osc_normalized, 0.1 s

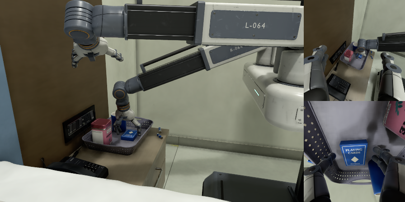R 661 -141 39, 0 -31 -95, 100 -1 0, 90, tips 0 -55 146, 12 53 147, -12 52 147. L 648 141 426, 32 -84 -45, -92 -38 6, 126, tips 0 75 145, 12 -74 147, -12 -74 147. Camera 280 801 507, 25 -92 -29, -96 -27 0

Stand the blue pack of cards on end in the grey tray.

[0.000, -0.002, -0.024, 0.000, 0.000, 0.000, -0.34, 0.000, 0.008, 0.002, 0.000, 0.000, 0.000, 0.000, 0.000, 0.000, 0.000, 0.000, 0.000, 0.000, 0.000, 0.000, -1.00, 0.000, 0.000, 0.000, 0.000, 0.000, 0.000, 0.000, 0.000, 0.000]
